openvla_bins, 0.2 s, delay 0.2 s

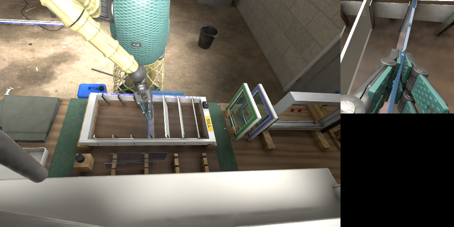R -112 13 926, 20 91 35, -98 17 13, 5. Base. Camera 1648, 15 -56 -82

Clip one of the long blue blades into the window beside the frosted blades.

128 128 128 128 128 128 0 128 128 128
